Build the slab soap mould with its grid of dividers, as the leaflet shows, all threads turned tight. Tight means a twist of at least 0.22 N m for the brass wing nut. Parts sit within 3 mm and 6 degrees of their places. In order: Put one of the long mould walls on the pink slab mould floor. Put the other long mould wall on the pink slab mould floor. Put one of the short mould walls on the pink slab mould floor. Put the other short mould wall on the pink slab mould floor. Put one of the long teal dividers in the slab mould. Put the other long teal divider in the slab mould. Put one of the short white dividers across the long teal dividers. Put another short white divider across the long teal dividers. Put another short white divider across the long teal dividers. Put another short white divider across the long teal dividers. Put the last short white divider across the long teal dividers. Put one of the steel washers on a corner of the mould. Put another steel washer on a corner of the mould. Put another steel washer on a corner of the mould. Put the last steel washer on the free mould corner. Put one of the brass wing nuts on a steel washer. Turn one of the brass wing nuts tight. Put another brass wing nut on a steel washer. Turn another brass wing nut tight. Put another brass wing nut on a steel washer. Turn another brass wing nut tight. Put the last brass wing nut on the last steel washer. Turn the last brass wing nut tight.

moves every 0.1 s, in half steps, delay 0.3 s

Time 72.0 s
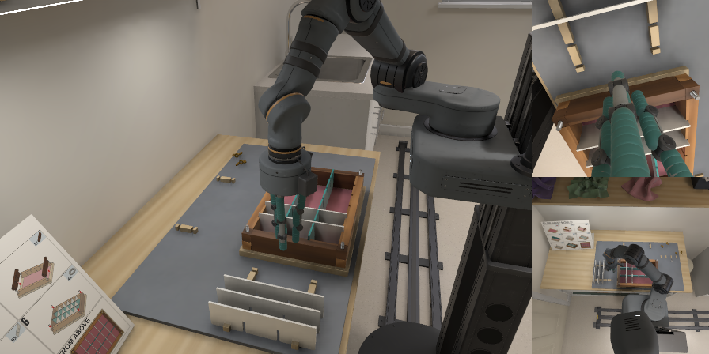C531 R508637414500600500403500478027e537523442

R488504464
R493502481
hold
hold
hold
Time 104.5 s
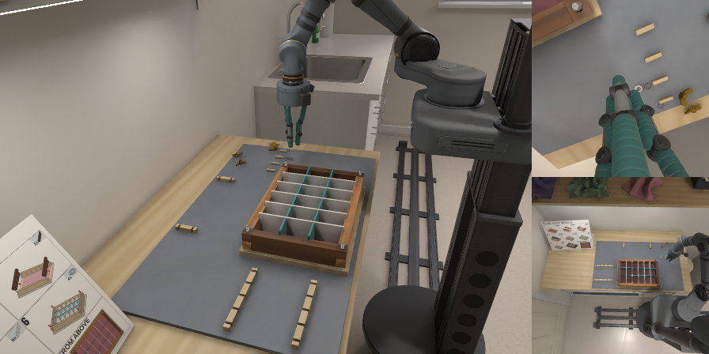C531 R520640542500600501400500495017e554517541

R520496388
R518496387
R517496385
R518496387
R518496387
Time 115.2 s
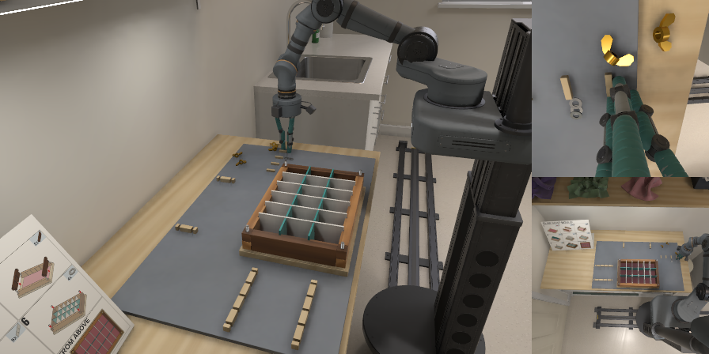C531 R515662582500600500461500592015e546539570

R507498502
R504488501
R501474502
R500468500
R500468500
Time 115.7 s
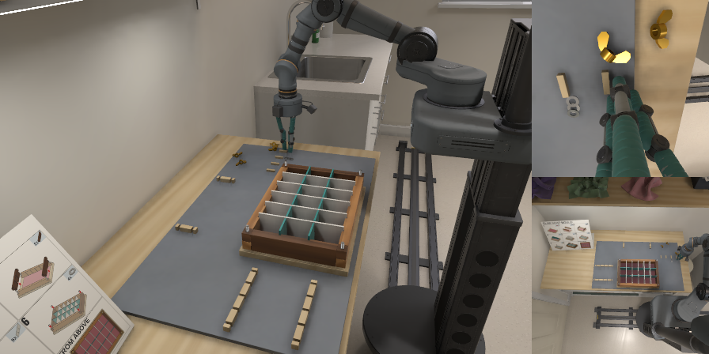C531 R516662582501600500461500592015e547539571

R500478500
hold
hold
R500500500
hold
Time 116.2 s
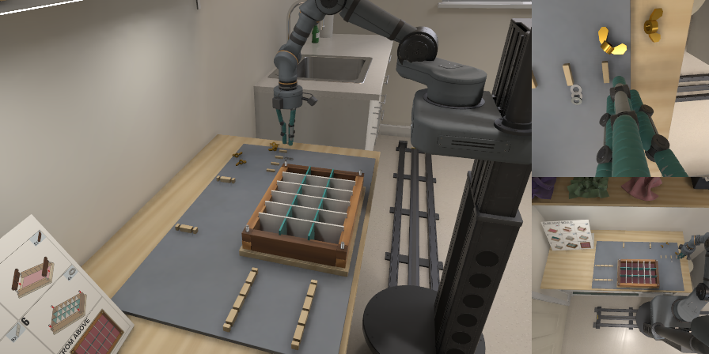C531 R516654582501600500461500592015e549533570

R501482496
R501452487
R506438463
R512450426
R516468396
R517484383
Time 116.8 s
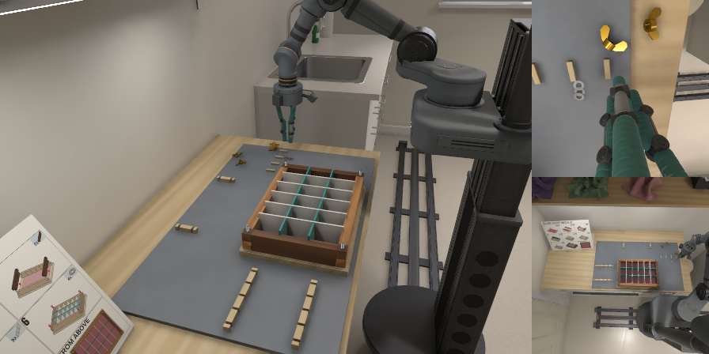C531 R516648581500600500461500592015e553527567

R518490381
R518492381
R518492381
R518494381e506488427
R518494381
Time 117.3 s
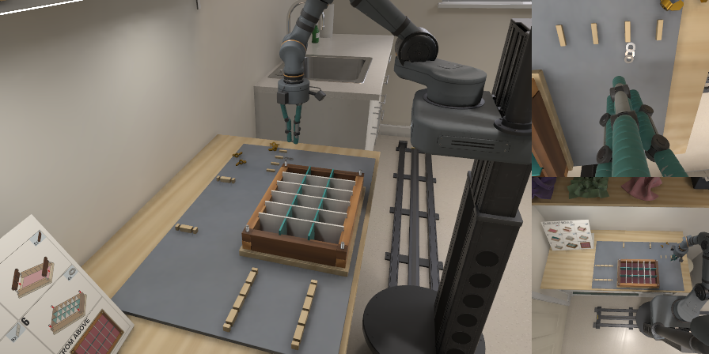C531 R521641552500600501461500592015e554517547

R518492382
R518492382
R518492382500500500500
R518492381
R516492381
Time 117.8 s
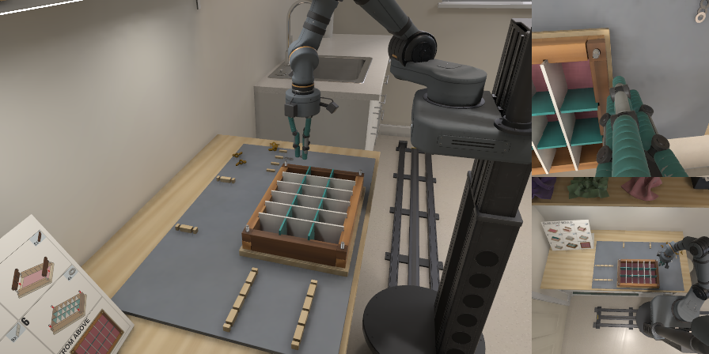C531 R526639519500600500461500592015e555514526

R516492381
R517494383
R518492381
R518492381
R518492381
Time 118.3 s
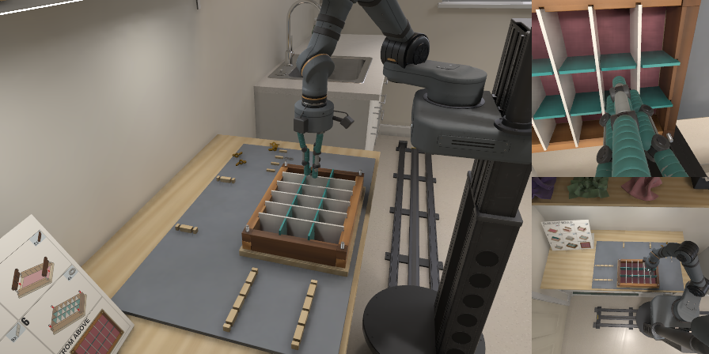C531 R531637487500600501461499592015e557514505

R517492383
R516492381
R516492381
R517494385
R515494394e509528435
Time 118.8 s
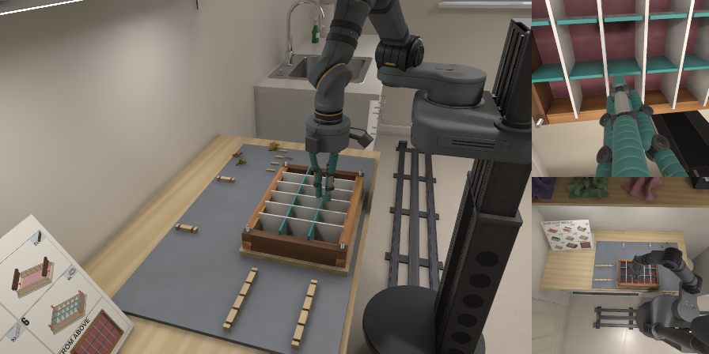C531 R536634455501600501461499592015e559517484

R513500413
R510512439
R505524465
R500532485
R499528498
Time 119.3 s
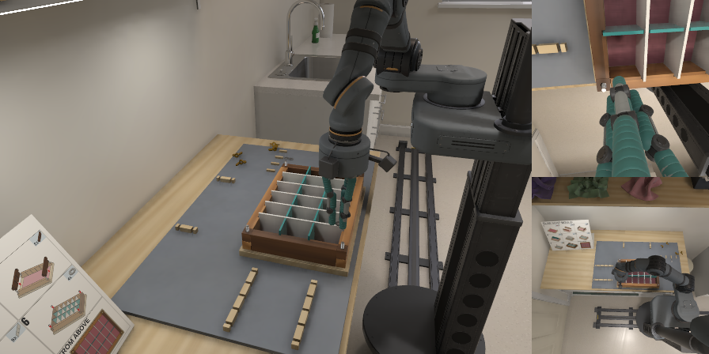C531 R541634427501600501461499592015e561524467

R501514502
hold
hold
hold
R502502499
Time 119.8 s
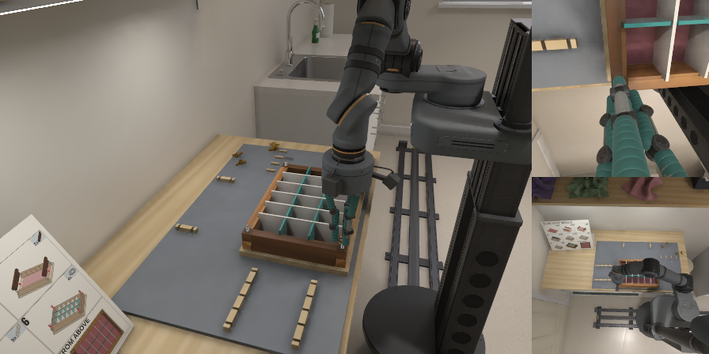C531 R541640424500600500461500592015e560527464

R503506497
R503510497
R502512499
R500508500
hold
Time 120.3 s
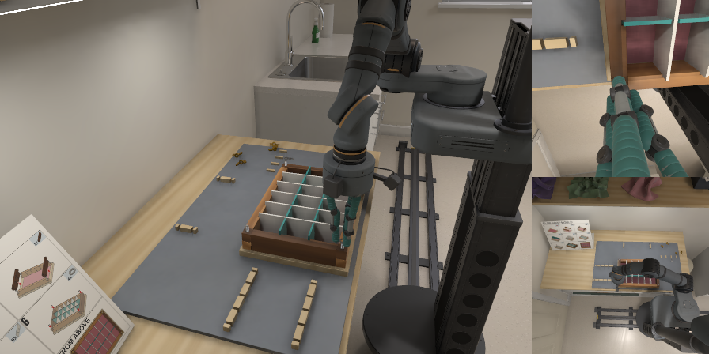C531 R541641424500600500461500592015e560528464

hold
R501502502488500495500
R499504504479500493500
R499504504484500494500
hold
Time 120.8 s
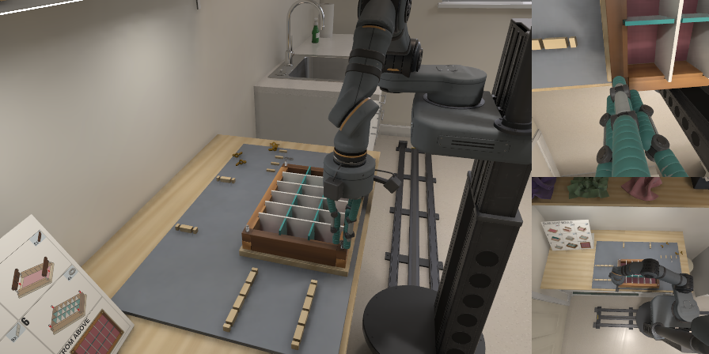C531 R541642424501600497461503592015e560528465

R501502498
R501502498500500500500
hold
hold
R500500500
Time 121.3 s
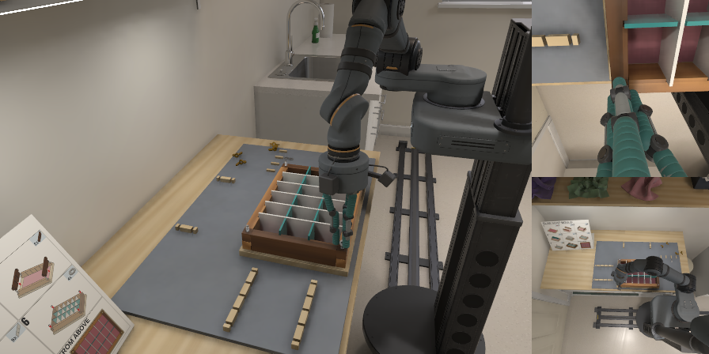C531 R541642425504599490461511591012e559527469

R500500500500500500517
hold
R500500500
hold
hold
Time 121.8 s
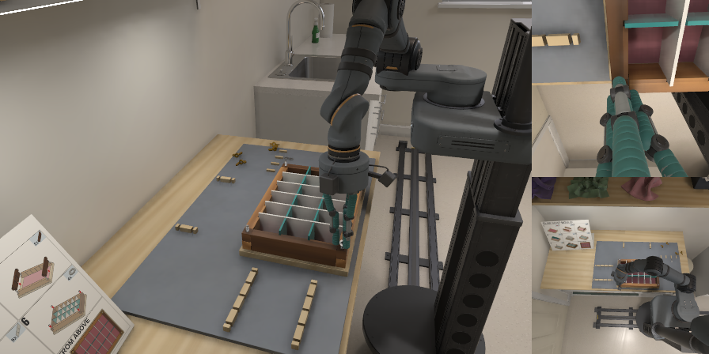C531 R541642424504599490461511591020e559527469

hold
R500498500
R500482500
R500468500
R501464502
R501472502
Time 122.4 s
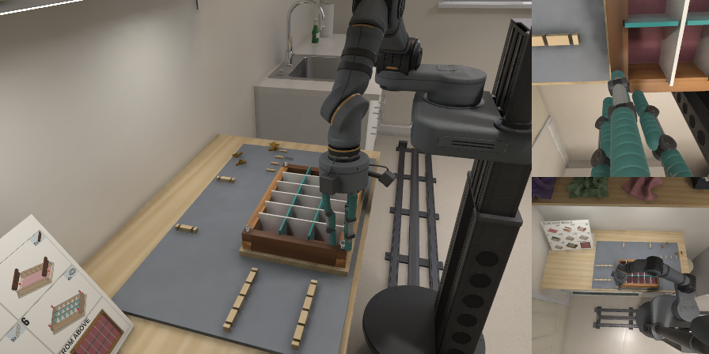C531 R541641424504599490461511591029e559526470

R500484500
hold
hold
hold
R496514507511500503500
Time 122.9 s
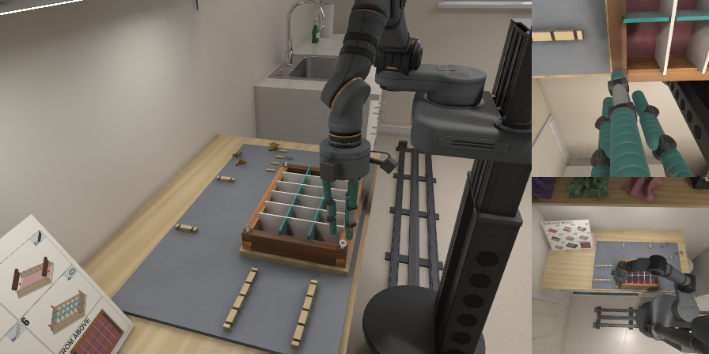C531 R541635425504599490461511591029e560523472

R490528515521500507500
R491530511516500506500
R494522508
R496512509
R498504509
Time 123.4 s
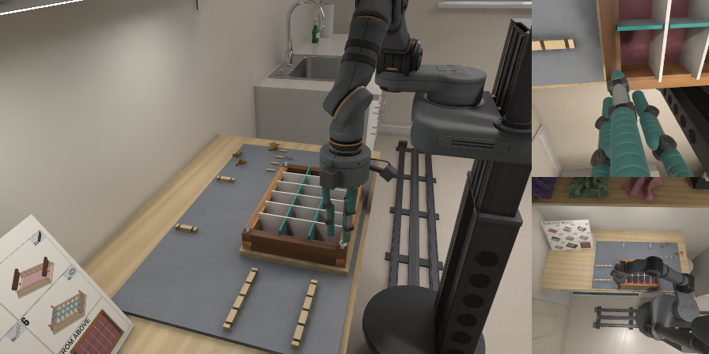C531 R540639426501600500461501592029e560526466

R500502506
R498502507
R498502509
R497502511
R496502516
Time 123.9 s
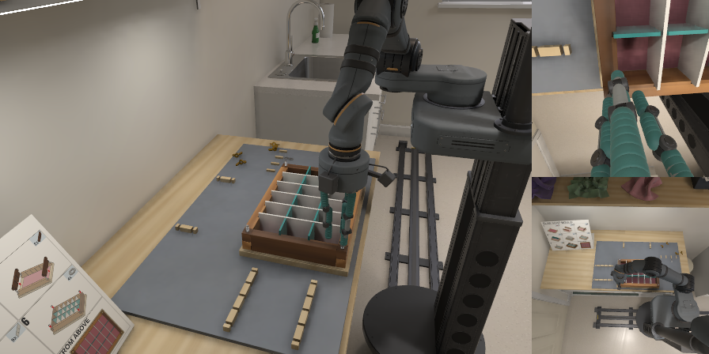C531 R539641428500600499461501592029e559526467

R496500514
R498496509
R499492502
R503482489
R507474479
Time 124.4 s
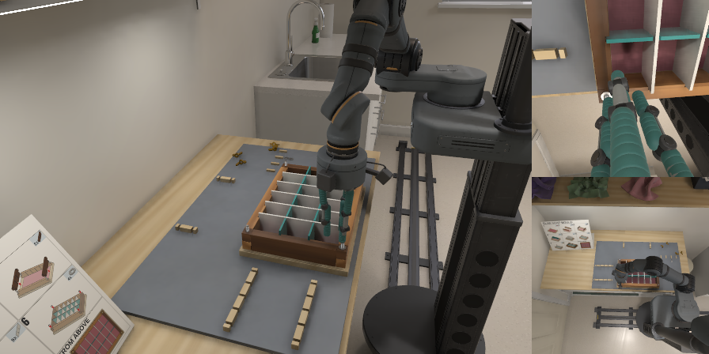C531 R539640431500600500461501592029e559526469

R507476479
R504480484
R501488489
hold
hold
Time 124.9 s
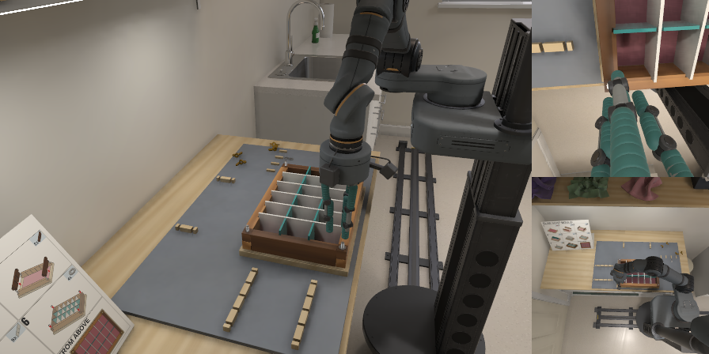C531 R540635427500600500461500592029e560523468

hold
R498488528500498500500
R493478556500496500500
R488486589500492500500
R484502613500488500500
R482510619500484500500
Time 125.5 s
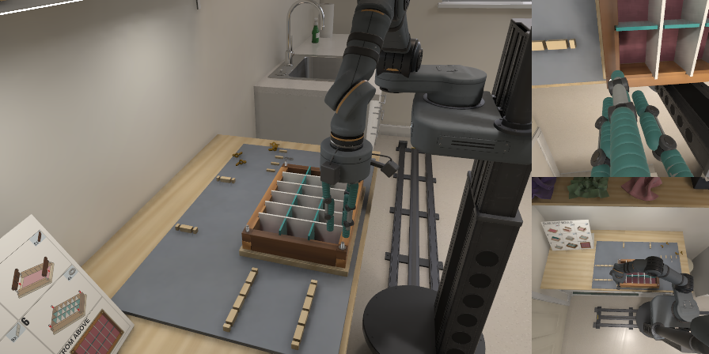C531 R539633430500600500460500592029e561520472

R484510619502484499500
R484510619502482499500
R484510619502480499500
R485510621502480499500
R484510619500480500500
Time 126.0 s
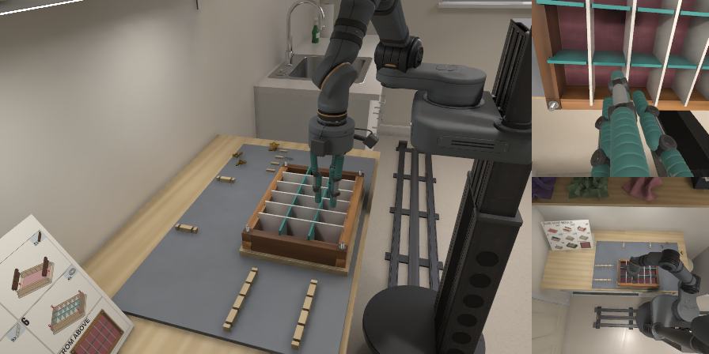C531 R535634460500600500449500586029e559515493

R484510619500480500500
R484510619502480499500
R484510619502478499500
R482510619502478499500
R484510619502478499500
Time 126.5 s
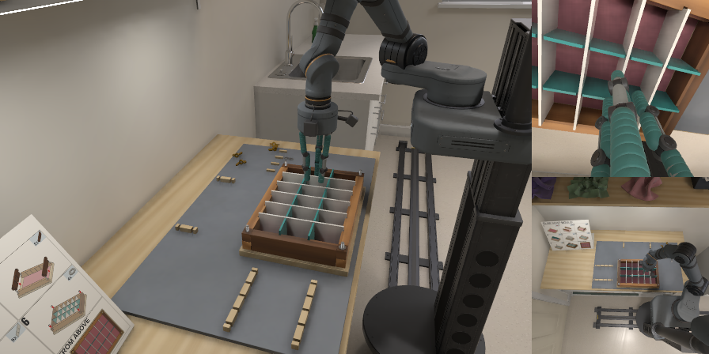C531 R530636492500600499433500574029e557513513

R484510619502480499500
R484510619502480499500
R482508619501480502500
R482508619501482502500
R484510619502486499500
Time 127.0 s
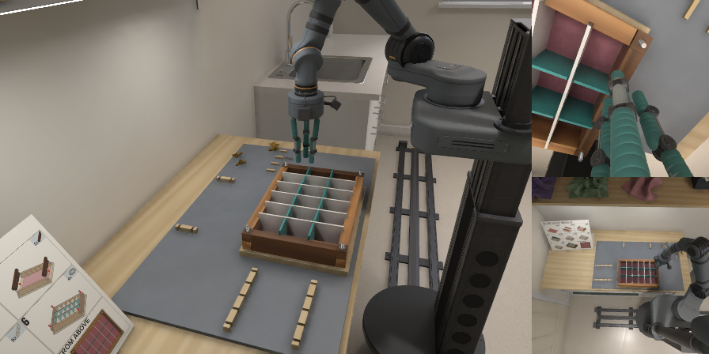C531 R526639525500600500420501560029e554514534

R484514613502488499500e502528572
R485520600502488501500e499528563
R491536569e487534543
R493554535
R497556511
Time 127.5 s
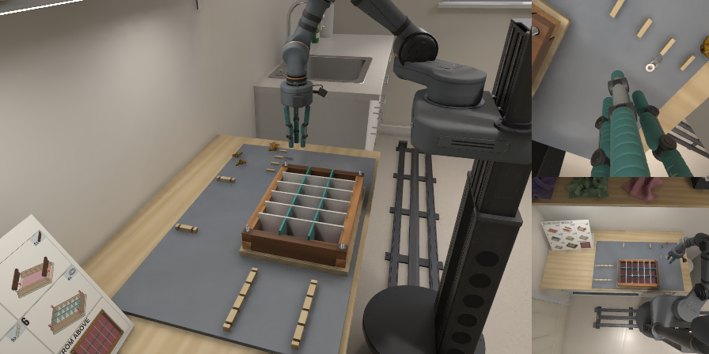C531 R521642556501600499412501547029e554520555

R498544501
R499524498501498502500
hold
R500500500500500500500
hold
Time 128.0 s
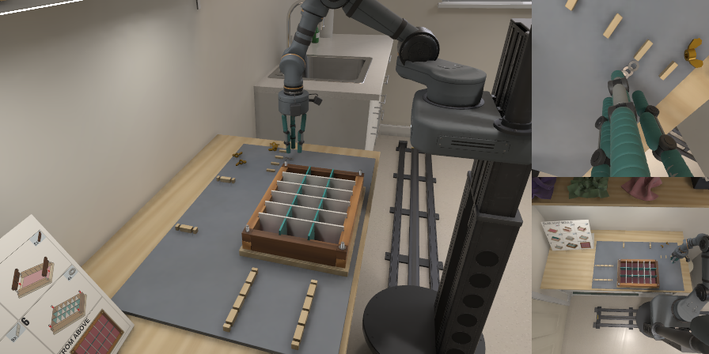C531 R520654564500600500411500546029e549529558

R500500500
R500502500
R500518500
R499534498
R499534498
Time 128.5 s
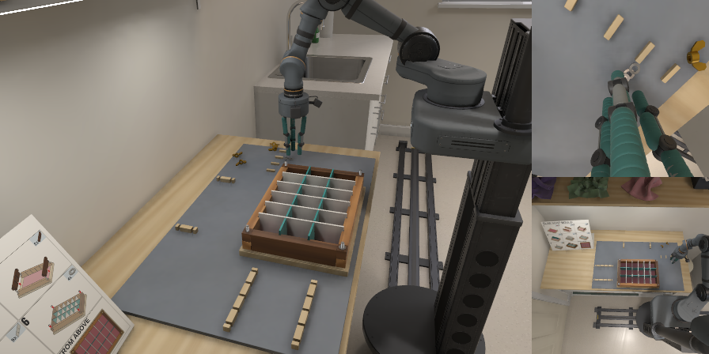C531 R520655564500600500411500545029e549529558

R498522499
R500512500
R500506500
hold
R500504500500500500489
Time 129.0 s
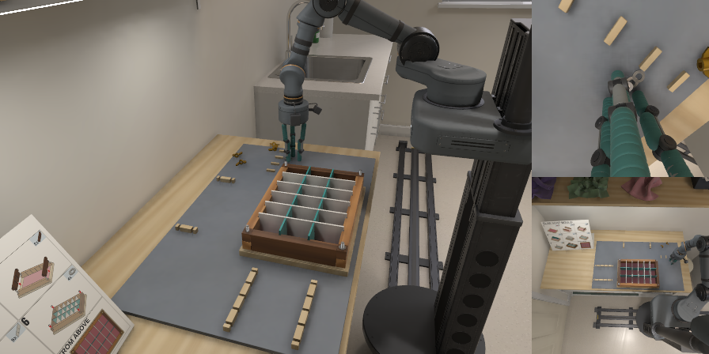C531 R520662563500600500411500545029e546535559

hold
hold
hold
R502500499
R502480499
